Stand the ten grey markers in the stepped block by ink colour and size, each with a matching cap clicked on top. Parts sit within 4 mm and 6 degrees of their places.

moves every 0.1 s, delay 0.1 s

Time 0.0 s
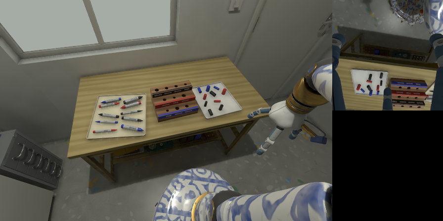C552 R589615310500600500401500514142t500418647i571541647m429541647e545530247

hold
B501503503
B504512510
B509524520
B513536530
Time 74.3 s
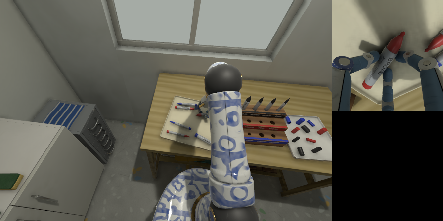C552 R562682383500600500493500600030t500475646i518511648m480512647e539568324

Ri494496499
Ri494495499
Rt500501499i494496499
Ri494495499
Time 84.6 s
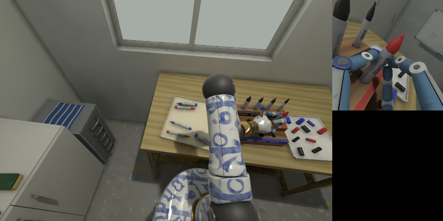C552 R642652349597500524524497403018t500473647i504507646m486508644e542581331

hold
hold
hold
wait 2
R501499499500499499500i498495498
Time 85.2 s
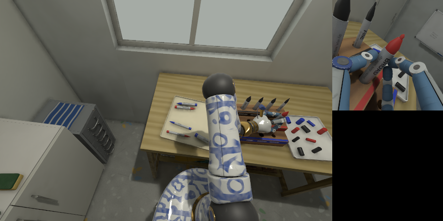C552 R642652349597500524524497403017t500473647i503507645m486508644e541581331

R501499500t500506498i502498499m498501501
R500499501500500500500t500501499i513504501m493504502
Rt500498499i520508501m489507502
R500499501i521508502m490506502
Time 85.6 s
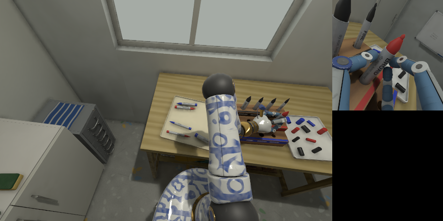C552 R642651349597500525525497403028t500472647i512511646m481511646e541581331

R500499501t500498500i518506501
Ri508502500
Ri502500500
hold
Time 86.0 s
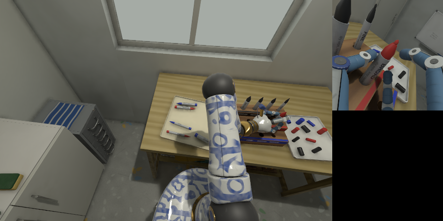C552 R642651350597500525525497403044t500470647i527516646m475515647e541580331

Ri498499500
hold
hold
R495499500
R490498500
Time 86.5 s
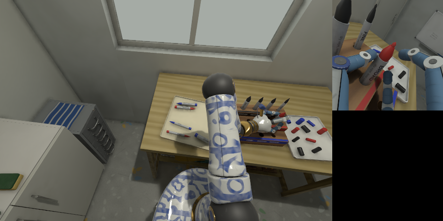C552 R642651350597500525525497403043t500470647i525515646m475515647e541580331

R483496500
R480494499500501501500
R477493500500503504500
R476492499500505508500
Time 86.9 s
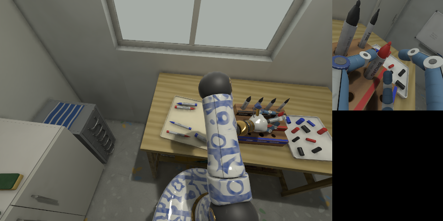C552 R633649350597502523523497403043t500470647i525515646m475515647e536575328

R469493499499507512500
R461495499499509516500t500503500i498499500m502498500
R455497499499509518500t500505499i496497499m505497499
R452499499499508519500t500513495i485491494m516491493
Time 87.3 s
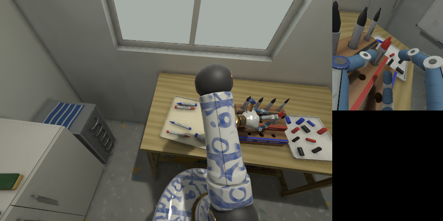C552 R620648349597519514515500401040t500472647i524514646m476514647e531561318

R452499498499507520500t500503499i497498499m503498499
R452498498500506520500t500497501i503502501m497502501
R452498498500505520500i507504503
R452498498500505520500
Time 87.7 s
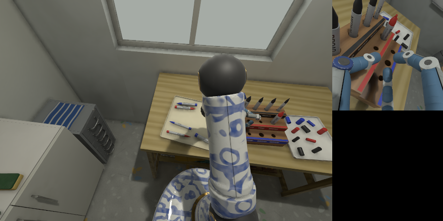C552 R600648348589545507506502400031t500475646i520511645m480511645e530548305

R453498498500504520500m498501501
R453499498501504521500
R452499498501503521500
R452499498501503521500
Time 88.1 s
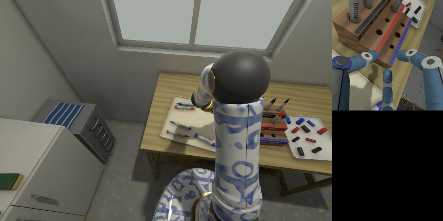C552 R580648348574568503500505400036t500474646i523513646m477513646e533541295

R453499498502503521500
R453499498502503521500
R453500497502503520500
R453503498502503520500
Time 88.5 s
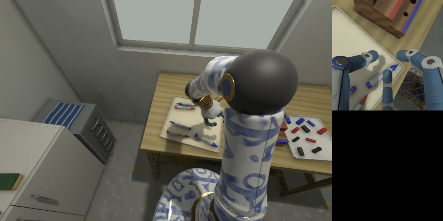C552 R560648347552585504495507400036t500474646i523513646m477513647e535537287

R453511498502504521500
R454520498502505520500
R456530498501506519500
R459535498499506518500
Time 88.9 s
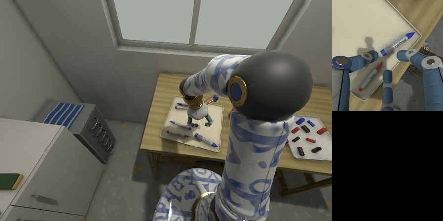C552 R537655346525597505486508401036t500474646i523513646m477513647e536537288

R465536499498506518500
R472533499498506517500
R482525499498504513500
R492516499499502507500
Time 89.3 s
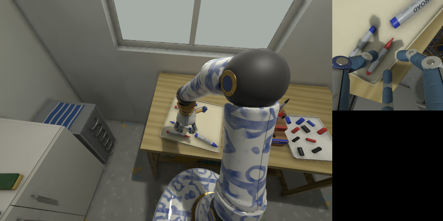C552 R525669346504600501478502402036t500474646i523513646m477513647e537542298

R498508500499501503500
hold
hold
hold
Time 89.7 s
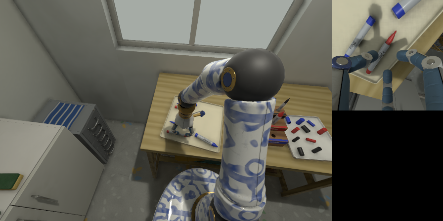C552 R524671346501600500477500403036t500474646i523513646m477513647e538543299

R498508501
R496516502500499500500
R496520503
R498519502
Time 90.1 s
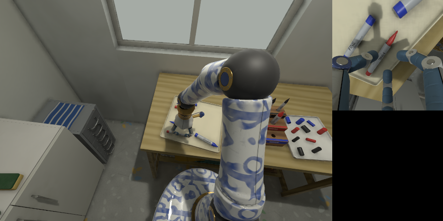C552 R523676346501600500478500402036t500474646i523513646m477513647e537546303

R500517501
R500515500
R500509499
hold
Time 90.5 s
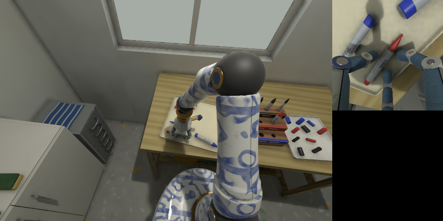C552 R523682347501600500478500402036t500474646i523513646m477513647e536550308

hold
Rt500502500i498499500m502499500
Rt500504500i496498500m504498500
Rt500504500m504498500
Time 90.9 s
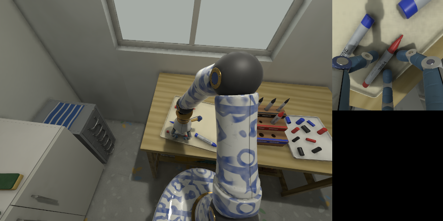C552 R523682347501600500478500402033t500475646i521512646m479512647e536550308

Rt500504500i496498500m504498500
Rt500504500i496498500m504498500
Rt500504500i496498500m504498500
Rt500504500i496498500m504497500
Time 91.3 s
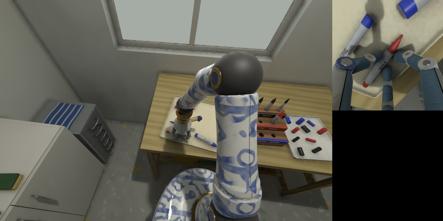C552 R523682347501600500478500402021t500481646i516509646m484509647e536550308

Rt500504500i496498500m504497500
Rt500499500i496498500m504497500
Ri496497500m505497500
Rt500499500i496497500m500500499
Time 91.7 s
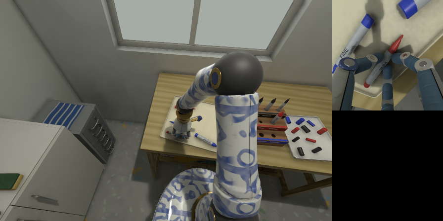C552 R523682347501600500478500402016t500481647i513508647m487507647e536550308

Ri496497500m499501500
Ri495497500
Ri495497499
Ri494496499
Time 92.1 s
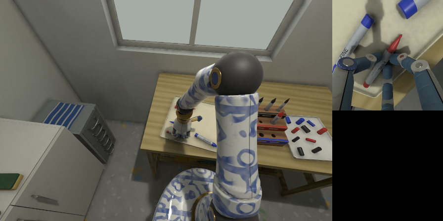C552 R523682347501600500478500402015t500480647i509506648m487508647e536550308

Ri498498498m501499499
Rt500505498i495496496m505497497
hold
hold
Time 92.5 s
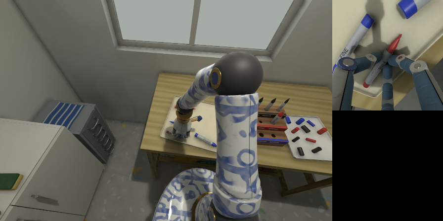C552 R523682347501600500478500402009t500481647i506505646m490506645e536550308

hold
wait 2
R500495500e498497496
R500488500e499493491
R503477500500498500500e503487484
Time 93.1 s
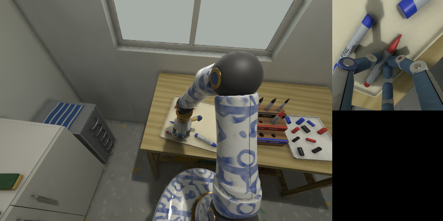C552 R523678347501600500478500402009t500481646i506505645m491506645e536548306

R507468501500496498500e506483478
R515460501501492495500e506480472
R523456502502489492500
R531456502503490488500
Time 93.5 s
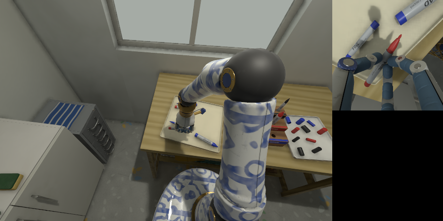C552 R528664347507600502488503401009t500481646i506505645m491506644e538540295

R535459502504492486500
R537461502503495484500
R538462502503497482500
R540468503503498481500
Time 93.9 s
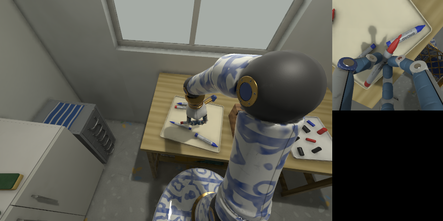C552 R544648348528596508498509400009t500481646i506505645m491506644e538535282

R540476503503499480500
R541486503502500479500
R541495503502500479500
R542500504502500480500
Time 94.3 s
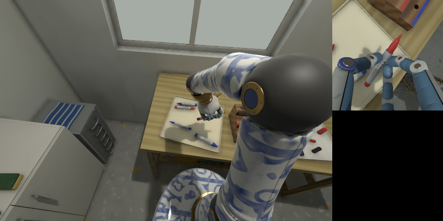C552 R562640349552584512502512401009t500481646i506505645m491506644e538534281

R542502503501500479500
R541502503501500479500
R541502503501499479500
R542502503501499480500
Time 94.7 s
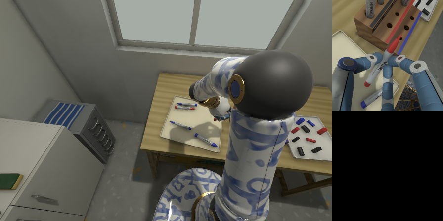C552 R580640350574566513506512401009t500481646i506505645m491506644e536538289

R542502503501499480500
R541503504500498480500
R541503503500498480500
R542503503500497480500
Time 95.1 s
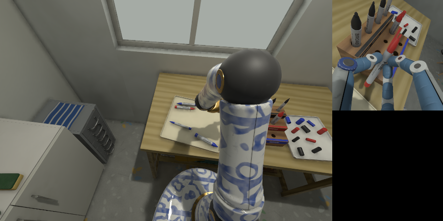C552 R597640351589544514511510401009t500481646i506505645m491506644e535544300

R542503503500496480500
R543503503500495480500
R541504503500495480500
R537506502499495481500
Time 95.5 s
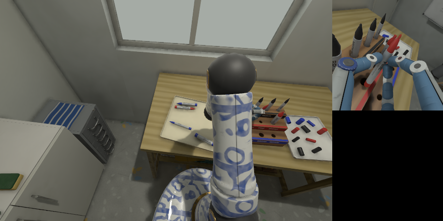C552 R617640353597515519519504402009t500481646i506505645m491506644e535555313

R530508502499494483500
R521507501499495487500
R512506500499497492500
R504503499500499496500
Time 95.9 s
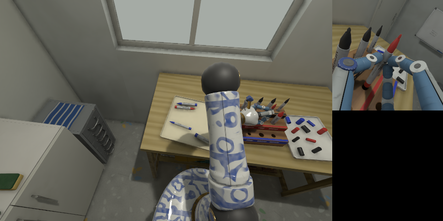C552 R624642353597501524524499403009t500481646i506505645m491506644e536567323

hold
R500500500
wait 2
R500502500499500501500
R499504500
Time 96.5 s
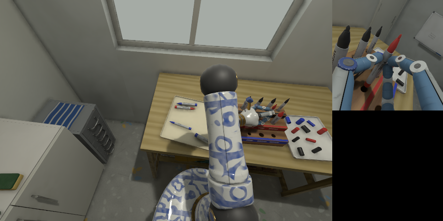C552 R625643353597499524524499403009t500481646i506505645m491506644e536568324

R499505500
R500506500
R500506500500500501500
R500506500
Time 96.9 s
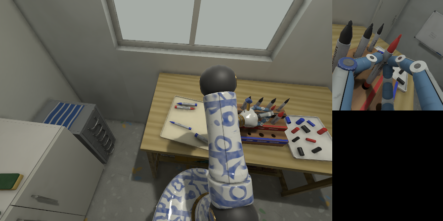C552 R625645353597500524524499403009t500481646i506505645m491506644e536569325

R500506500
R500506500
R500506500
R500505500
